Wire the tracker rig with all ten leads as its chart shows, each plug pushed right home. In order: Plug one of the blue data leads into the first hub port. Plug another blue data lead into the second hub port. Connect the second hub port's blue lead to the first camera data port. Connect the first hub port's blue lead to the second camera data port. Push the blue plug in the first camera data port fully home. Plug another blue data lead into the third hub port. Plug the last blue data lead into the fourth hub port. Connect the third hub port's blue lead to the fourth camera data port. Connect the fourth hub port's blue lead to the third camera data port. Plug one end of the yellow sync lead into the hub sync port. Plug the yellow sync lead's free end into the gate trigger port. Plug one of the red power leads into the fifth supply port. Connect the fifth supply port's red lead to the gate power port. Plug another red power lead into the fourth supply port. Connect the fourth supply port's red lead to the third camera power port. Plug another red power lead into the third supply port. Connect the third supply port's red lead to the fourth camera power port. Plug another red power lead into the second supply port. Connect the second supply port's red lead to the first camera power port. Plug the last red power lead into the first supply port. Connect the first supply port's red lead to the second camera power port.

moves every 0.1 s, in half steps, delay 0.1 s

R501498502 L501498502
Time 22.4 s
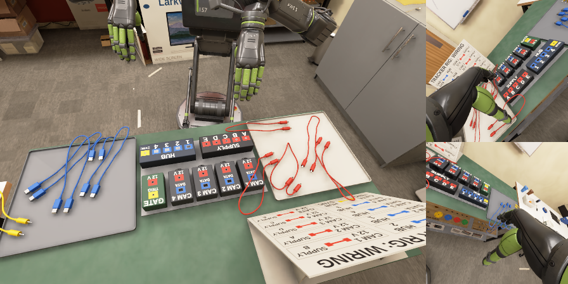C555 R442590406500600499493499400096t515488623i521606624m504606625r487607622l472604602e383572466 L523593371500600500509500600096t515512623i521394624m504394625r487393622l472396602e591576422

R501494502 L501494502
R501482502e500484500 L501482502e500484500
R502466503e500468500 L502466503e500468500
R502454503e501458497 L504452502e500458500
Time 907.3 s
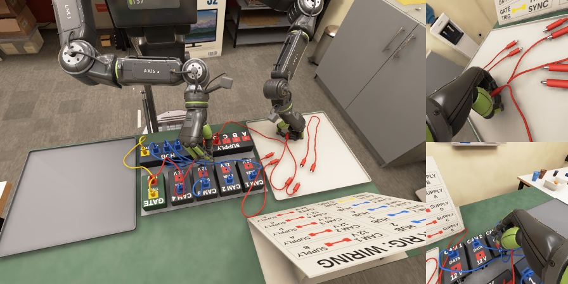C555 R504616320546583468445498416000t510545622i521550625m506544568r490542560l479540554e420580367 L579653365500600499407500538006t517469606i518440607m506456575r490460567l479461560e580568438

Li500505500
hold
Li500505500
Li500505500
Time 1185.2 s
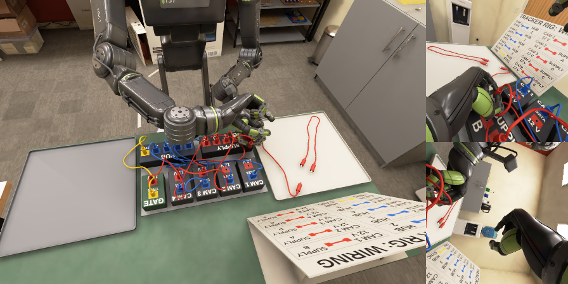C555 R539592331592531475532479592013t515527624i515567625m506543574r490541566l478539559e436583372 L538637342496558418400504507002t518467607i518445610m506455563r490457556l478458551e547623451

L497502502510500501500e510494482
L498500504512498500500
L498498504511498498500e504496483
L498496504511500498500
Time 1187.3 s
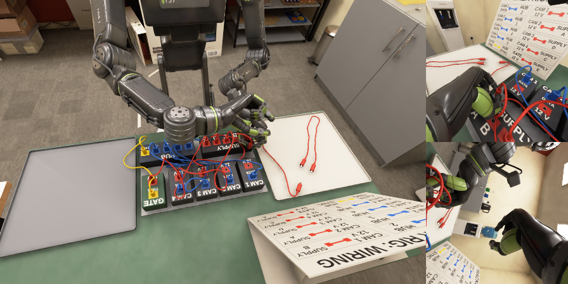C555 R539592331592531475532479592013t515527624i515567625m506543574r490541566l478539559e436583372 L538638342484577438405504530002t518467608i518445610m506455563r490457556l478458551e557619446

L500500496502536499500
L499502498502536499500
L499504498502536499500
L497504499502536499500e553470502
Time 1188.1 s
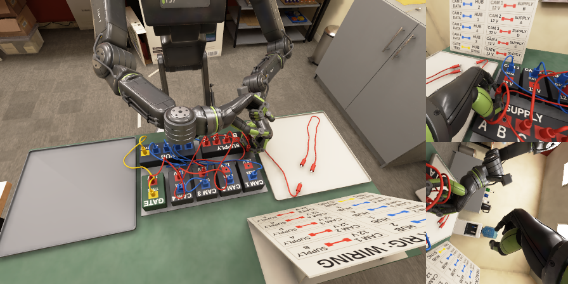C555 R539592331592531475532479592013t515527624i515567625m506543574r490541566l478539559e436583372 L536640341459579454429504571002t518468608i518445610m506455563r490457556l478458551e575611448

L475498497500508500500
L472496496500506500500
L472498496500506500500
L475498497500506500500
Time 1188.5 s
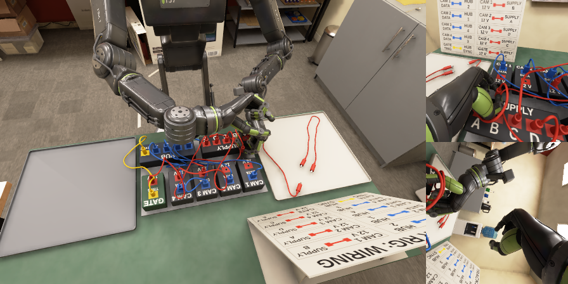C555 R539592331592531475532479592013t515527624i515567625m506543574r490541566l478539559e436583372 L530640340456579457435504576002t518468608i518445610m506455563r490457556l478458551e574611446

L480498498
L486498500500502500500
hold
hold
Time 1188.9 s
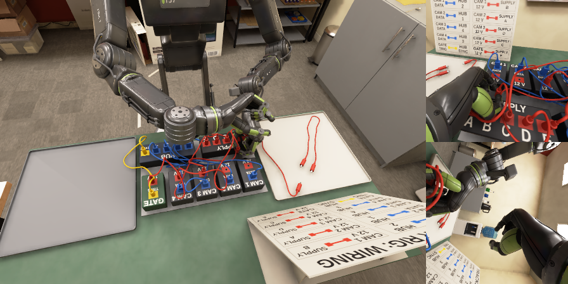C555 R539592331592531475532479592013t515527624i515567625m506543574r490541566l478539559e436583372 L527640339455579458436504577002t518468608i518445610m506455563r490457556l478458551e573611445

hold
hold
hold
hold
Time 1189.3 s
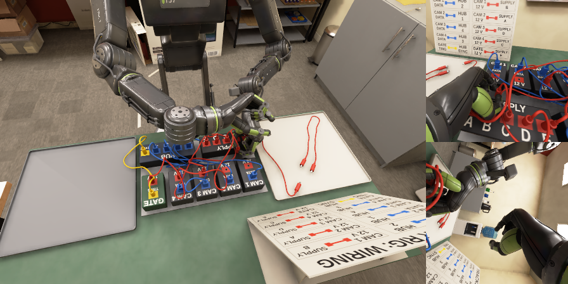C555 R539592331592531475532479592013t515527624i515567625m506543574r490541566l478539559e436583372 L527640339455579458436504577002t518468608i518445610m506455563r490457556l478458551e573611445

L501496502500498500500
L504496502500496500500
L507490503498492501500
L509482504498488501500
L508476505497486502500
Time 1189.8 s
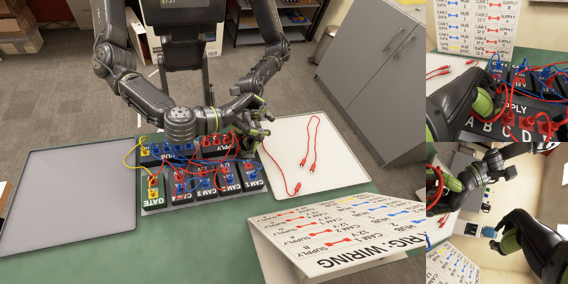C555 R539592331592531475532479592013t515527624i515567625m506543574r490541566l478539559e436583372 L528639339455578457434504575002t518468608i518445610m506455563r490457556l478458551e572611445

L505476509497486502500e495504503
L502478515496482505500e491508508
L501482521494480506500
L498490527493480504500
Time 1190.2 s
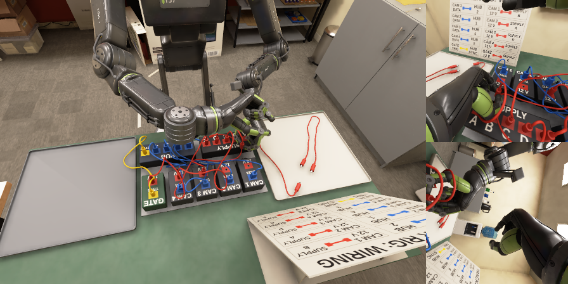C555 R539592331592531475532479592013t515527624i515567625m506543574r490541566l478539559e436583372 L530635341459576450425504567002t518468608i518445610m506455563r490457556l478458551e571613447

L496494531493478504500
L495498529495480503500
L491500524497484502500
L491502520497486502500
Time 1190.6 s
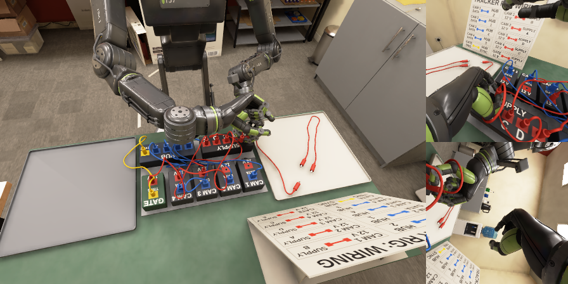C555 R539592331592531475532479592013t515527624i515567625m506543574r490541566l478539559e436583372 L530634347466572440415504553002t518468608i518445610m506455563r490457556l478458551e564618454

L489502516498486501500
L491502515498488501500
L491502515497490499500
L491502512499492498500
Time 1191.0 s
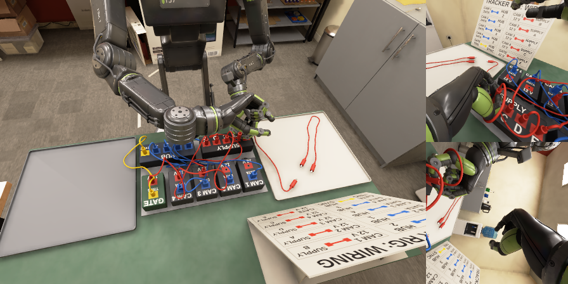C555 R539592331592531475532479592013t515527624i515567625m506543574r490541566l478539559e436583372 L529634350471571435410504544002t518468608i518445610m506455563r490457556l478458551e559620457

L494500509500494500500
hold
hold
hold
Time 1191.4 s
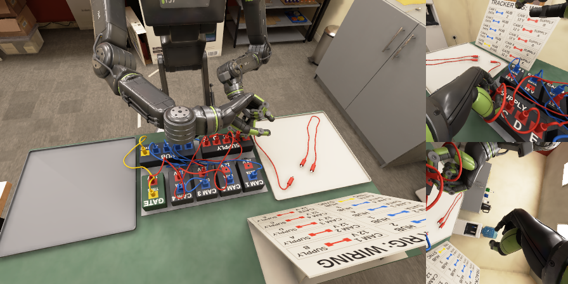C555 R539592331592531475532479592013t515527624i515567625m506543574r490541566l478539559e436583372 L528635352473571434409504541002t518468608i518445610m506455563r490457556l478458551e557621457

hold
L497502499497504502500
L497504499495508503500
L498504501e515494502
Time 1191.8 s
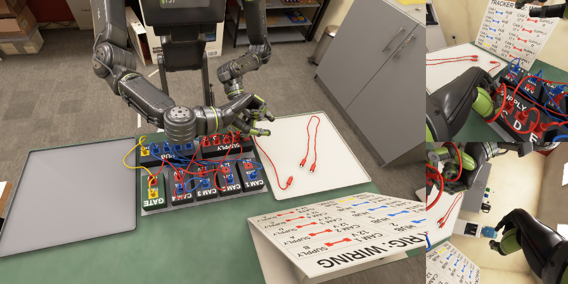C555 R539592331592531475532479592013t515527624i515567625m506543574r490541566l478539559e436583372 L527635351471569434410503543002t518468608i518445610m506455563r490457556l478458551e558621458

hold
hold
hold
L499500503
hold
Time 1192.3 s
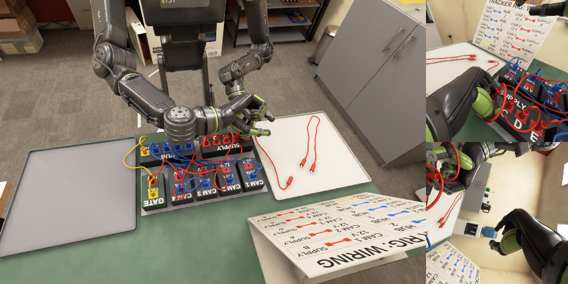C555 R539592331592531475532479592013t515527624i515567625m506543574r490541566l478539559e436583372 L527636351470569434410503544002t518468608i518445610m506455563r490457556l478458551e559620458

L501502502
L499502503499500498500
L498502501
hold
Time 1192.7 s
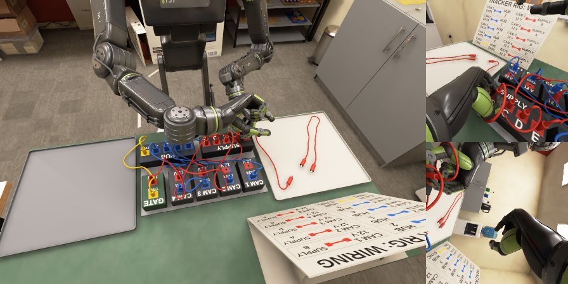C555 R539592331592531475532479592013t515527624i515567625m506543574r490541566l478539559e436583372 L528636351470569434410504544002t518468608i518445610m506455563r490457556l478458551e559620458

hold
hold
Lt501486492i504517489
L499502503t501484490i504519487
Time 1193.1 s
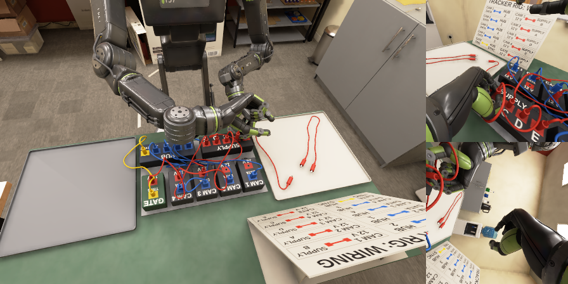C555 R539592331592531475532479592013t515527624i515567625m506543574r490541566l478539559e436583372 L528637351470569434410504544003t519468608i519445610m506455563r490457556l478458551e559620458

hold
L499504503t500483489i504519486
hold
L499504503
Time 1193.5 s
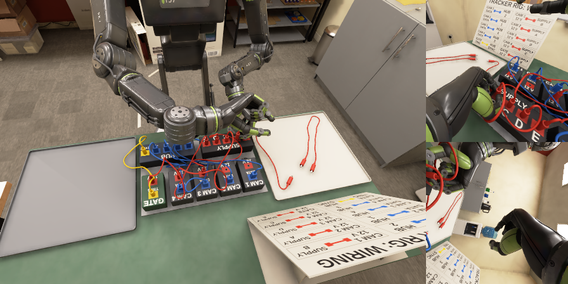C555 R539592331592531475532479592013t515527624i515567625m506543574r490541566l478539559e436583372 L528637351470568433410504544002t519468608i519445610m506455563r490457556l478458551e559620458

hold
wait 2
Lt501478485i505524481
L501506502t501477484i505525480
Lt501476484
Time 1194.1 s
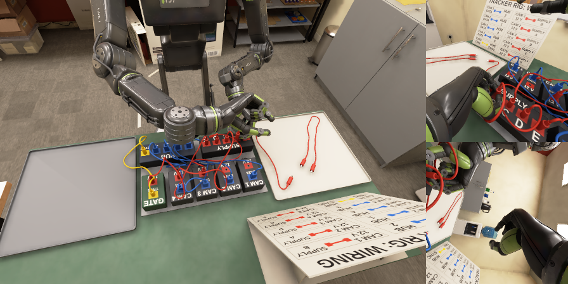C555 R539592331592531475532479592013t515527624i515567625m506543574r490541566l478539559e436583372 L528637351470568433410504544002t519468608i519445610m506455563r490457556l478458551e559620459

L499508503
hold
L501510502
hold
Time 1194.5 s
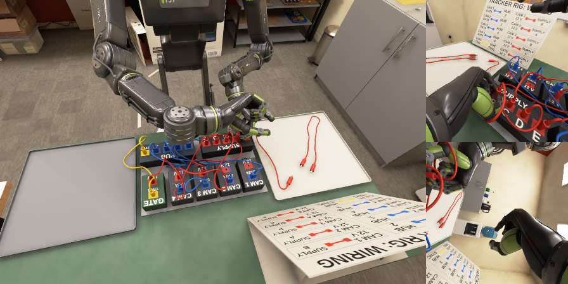C555 R539592331592531475532479592013t515527624i515567625m506543574r490541566l478539559e437583372 L528637351470568433410504544002t520468608i519445610m506455563r490457556l478458551e559620459

hold
hold
Lt502472479i507528475
L499508503t502471478i507528474
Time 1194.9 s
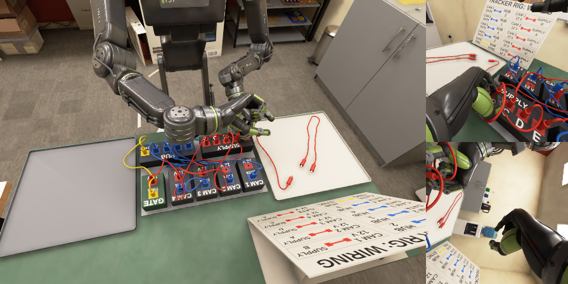C555 R539592331592531475532479592013t515527624i515567625m506543574r490541566l478539559e437583372 L528638351470568433410504544002t520468608i519445610m506455563r490457556l478458551e559620459

L499510503
L499512503
L499514503i507529474
hold
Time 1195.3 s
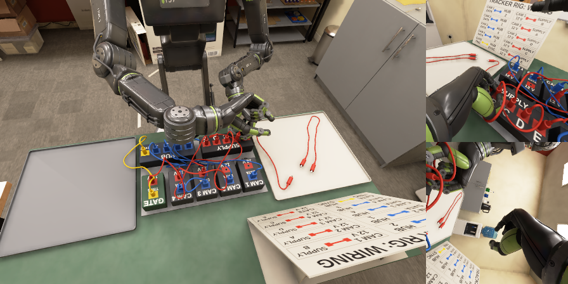C555 R539592331592531475532479592013t515527624i515567625m506543574r490541566l478539559e437583372 L528638351470568433410504544002t522467608i519445609m506455563r490457556l478458551e559620459

hold
hold
hold
hold
